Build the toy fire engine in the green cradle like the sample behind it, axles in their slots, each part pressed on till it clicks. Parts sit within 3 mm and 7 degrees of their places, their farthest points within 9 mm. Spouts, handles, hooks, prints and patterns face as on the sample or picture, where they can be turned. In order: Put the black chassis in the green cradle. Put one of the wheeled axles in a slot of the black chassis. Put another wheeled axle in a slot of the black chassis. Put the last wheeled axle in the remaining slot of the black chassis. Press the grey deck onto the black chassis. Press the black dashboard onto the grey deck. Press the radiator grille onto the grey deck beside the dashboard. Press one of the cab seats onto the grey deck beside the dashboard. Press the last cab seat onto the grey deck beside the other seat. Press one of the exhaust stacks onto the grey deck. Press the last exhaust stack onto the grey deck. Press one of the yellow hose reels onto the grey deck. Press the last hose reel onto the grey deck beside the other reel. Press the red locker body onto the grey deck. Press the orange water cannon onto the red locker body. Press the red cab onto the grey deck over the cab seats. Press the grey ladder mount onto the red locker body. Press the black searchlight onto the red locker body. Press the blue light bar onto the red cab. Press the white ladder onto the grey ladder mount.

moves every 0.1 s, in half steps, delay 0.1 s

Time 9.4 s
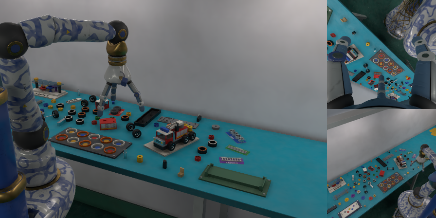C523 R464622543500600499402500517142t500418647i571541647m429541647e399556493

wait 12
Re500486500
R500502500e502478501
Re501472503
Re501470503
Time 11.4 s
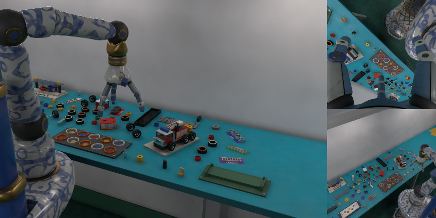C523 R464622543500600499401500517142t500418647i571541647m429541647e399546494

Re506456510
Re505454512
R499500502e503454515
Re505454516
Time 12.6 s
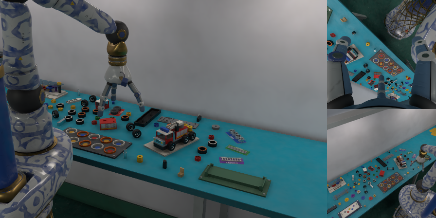C523 R464622543500600499402500517142t500418647i571541647m429541647e402521505

hold
hold
B504497496
B513490487
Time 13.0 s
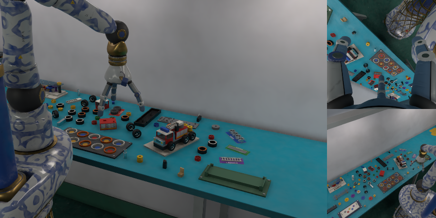C523 R464622543500600499402500517142t500418647i571541647m429541647e403521505

B525482476
B533475467
B538472463
B537472464
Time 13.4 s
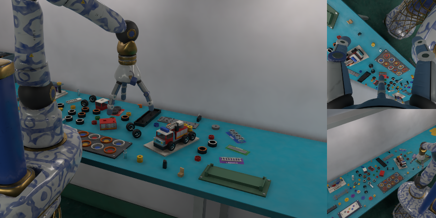C523 R474622546500600499403501523142t500418647i571541647m429541647e411521512

B531477469
B522484478
B510493489
hold
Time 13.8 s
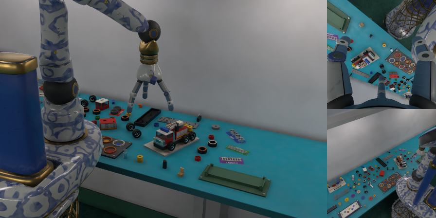C523 R491622550500600499405500532142t500418647i571541647m429541647e423521522

hold
hold
hold
R500500500
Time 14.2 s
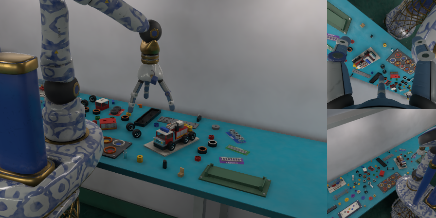C523 R491622549500600499405500532142t500418647i571541647m429541647e424521522

hold
hold
hold
R498500515t500505500i496498500m504498500
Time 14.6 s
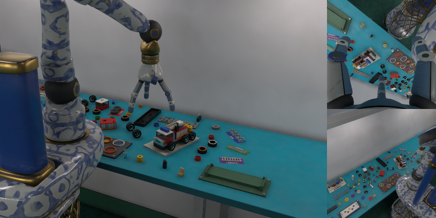C523 R491622549500600499405500532142t500418647i571541647m429541647e424521522

R497500533t500510500i491495500m509495500
R497500558t500512500i490494500m510494500
R496502580t500510500i491495500m509495500
R494504604t500507500i491495500m509495500
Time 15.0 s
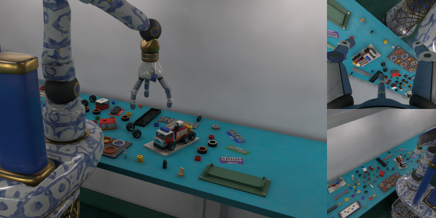C523 R490622558500600499405501533126t500429647i561535647m439535647e425520526

R492508624500502500500t500505500i491495500m509495500
R490512632t500505500i491495500m509495500
R490516635502502501500t500506500i492495500m508495500
R491518633504502500500t500507500i497498500m503498500
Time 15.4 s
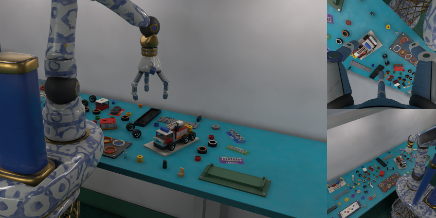C523 R488624583500600498406501534105t500436647i551530647m449530647e427520545

R491522633503504499500t500508500i497498500m503498500
R491528633t500501500i494497500m506497500
R491532633502502501500t500516499i474485495m526485495
R493536630504502500500t500500499i499500500m501500500e503550596
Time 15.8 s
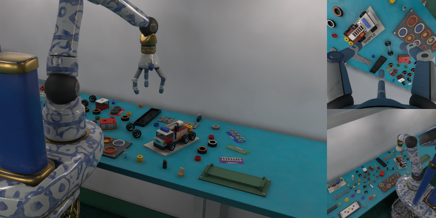C523 R486629611500600498407501535092t500443647i546526647m454526647e428526568

R494542628504504500500t500506500i497498500m503498500e502558593
R492548624t500495500i513507501m487507501
R494554623503502499500
R496560617503504499500
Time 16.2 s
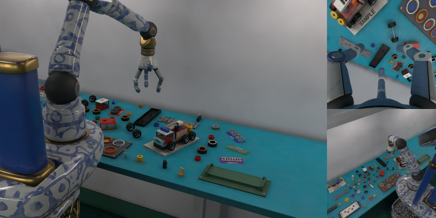C523 R485639638500600498407500537083t500448647i542524647m458524647e429538589

R493568613i503502500m497502500
R495578605503502499500
R496588597503502499500e517598563
R499594580503502499500e516596553
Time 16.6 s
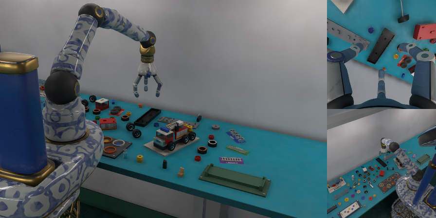C523 R483655661500600498408501539091t500446647i546527647m454527647e433556604

R499592559503502499500e517586539
R502582538
R502570522
R501548510
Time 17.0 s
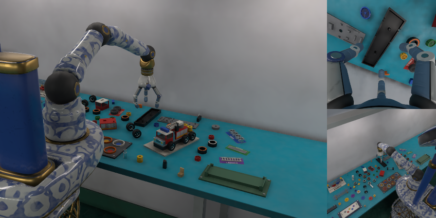C523 R482673671500600498408500540091t500446647i546527647m453527647e437575614

R502530504
R500514500
R500504500
hold
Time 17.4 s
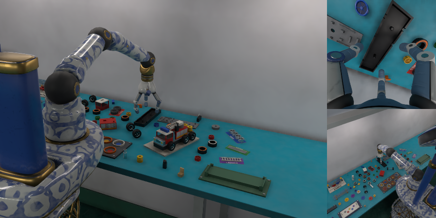C523 R482679672500600499408500540091t500446647i546527647m453527647e438580615

hold
R498512499
R497526498
R497534498
R498534499
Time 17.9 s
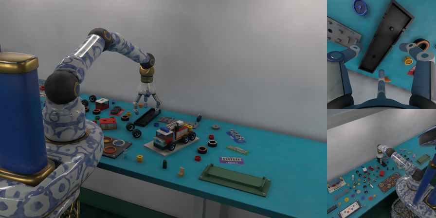C523 R482681672500600499408500540091t500446647i546527647m453527647e438581615

R498526499
R498518499
hold
hold
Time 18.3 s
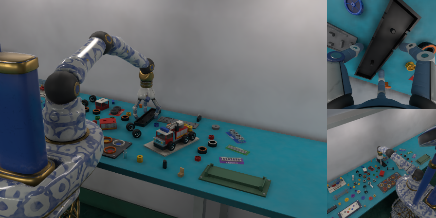C523 R482687672500600499408500540091t500446647i546527647m453527647e439584616

hold
Rt500506500i495497500m505497500
Rt500511498i490494498m510494498
Rt500503500i496498500m504498500
Rt500506499i491495499m509495499
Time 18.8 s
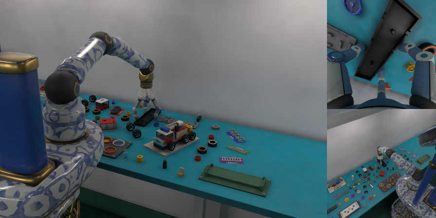C523 R482688672500600499408500540082t500451646i543525646m457525646e439584616

Rt500499501i497498500m500500501
Rt500503500i493496499m507496499
Rt500507499i491494498m509494498
Rt500512498i487492497m514491496
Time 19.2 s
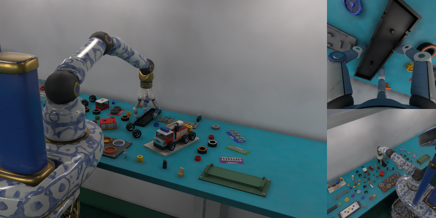C523 R482688672500600499408500540074t500452646i537522646m462523646e439584616

Ri490492498m511492498
Rt500513498i493492497m507493497
Rt500511499i493493497m507493497
Ri494494497
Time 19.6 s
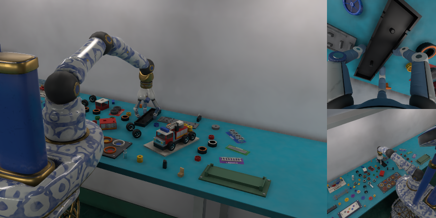C523 R482688672500600499408500540064t500453646i530520645m469521645e439584616

hold
R500492500
R501478498
R504456493
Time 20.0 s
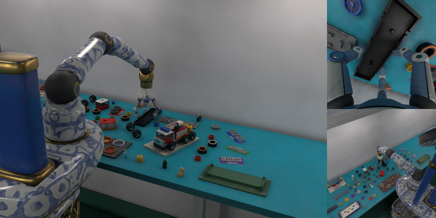C523 R482687672500600499408500540062t500453646i529520644m471520644e438584616

R508432486i496493499m504493499e488454489
R517414470
R531404449500502500500
R548406428500508500500
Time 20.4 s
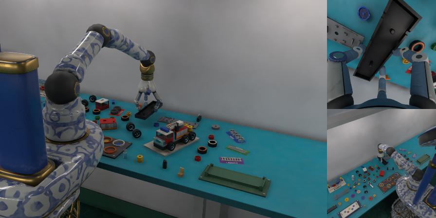C523 R483675669500600500408500540062t500453646i529520644m470520644e437575613

R559420412500514500500
R567440402497524501500
R571456395497534501500t500512498i497492498m504492498e520456465
R573474392497540501500e523470472
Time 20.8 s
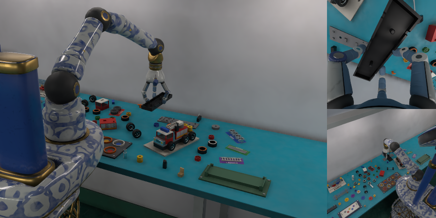C523 R495658652500600500413500549062t500453646i529520644m470520644e439558604

R574488390498544499500e531480474
R577496388498546499500e537486475
R577500388498546499500e541492477
R574500390498544499500e545498477
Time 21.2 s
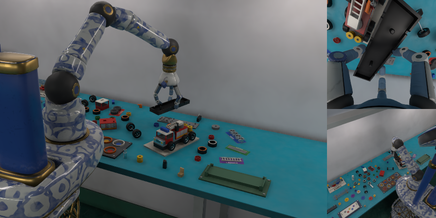C523 R511654629500600500432500574062t500453646i529520644m471520644e445553598

R574500390498544499500e548504477
R575500388498544499500e552508477
R576500387498544499500e555512476
R577498389500544500500e559516473
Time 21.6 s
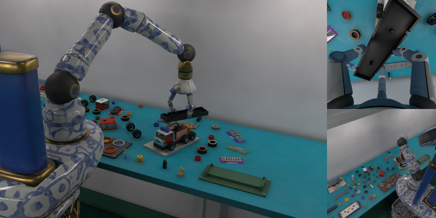C523 R526654606500600499459501591062t500453646i529520644m471520644e455553593

R574498390500546500500
R575498388498546499500i497492498m503492498
R575500388498544499500
R575502388498544499500
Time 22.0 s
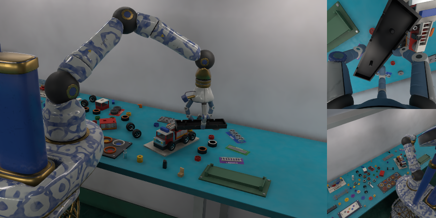C523 R542654582500600499491501600062t500453646i529520644m471520644e468557586

R575506388498546499500e570544454
R575518393498544499500e572556451
R571534395498540499500i498492499m502492499e572562442
R563552405498532499500e564566440
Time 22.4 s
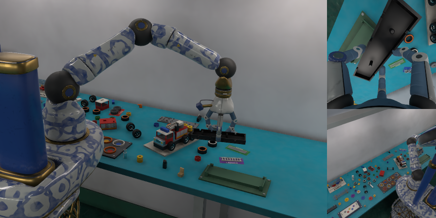C523 R558656559499600498524502597062t500452646i529519644m471519644e483566576

R554566420501524498500e556570442
R540572442501514498500
R524568465499506497500
R513556485
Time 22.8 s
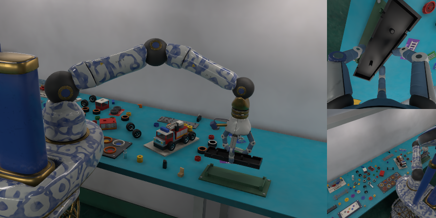C523 R569669542498600498541503591063t500452646i529519644m470519644e496581564

R505540496
R501522498
R499508502
hold
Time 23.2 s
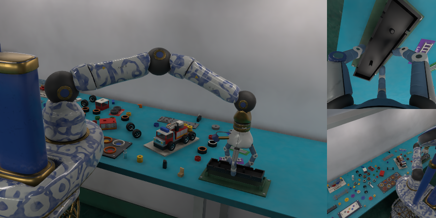C523 R571678539499600498542503591063t500452646i529519644m470519644e498587561

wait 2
R500498500
hold
R503502499i499492499m501492499
R504506500499500502500
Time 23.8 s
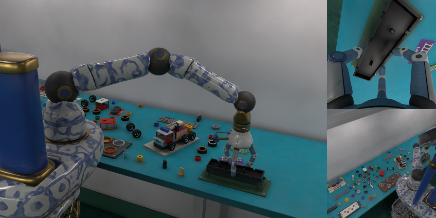C523 R571678540499600498542503591063t500452646i529519644m470519644e498586561

R503508502
R502508501499500502500
R502510501
R500514500
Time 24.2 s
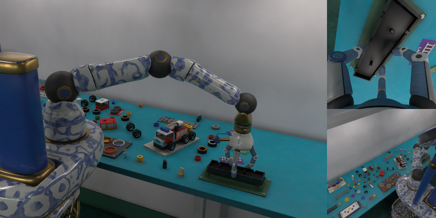C523 R571680540498600497542504591063t500452646i530519644m470519644e499589561

R500514500
R500514500
hold
hold
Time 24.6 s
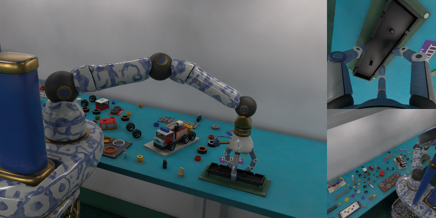C523 R571683540498600497542504591063t500452646i530519644m470519644e499591560

R498500499
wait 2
Rt500510498i498495499m502495499
Rt500503500i500498500m500498500
Rt500499500i500500501m500500501
Rt500499500i501501502m499501502
Rt500498500i502501502m498501502
Rt500498500i503501502m497501502
Rt500495500i509503501m492503501
Rt500494500i514506501m488505501
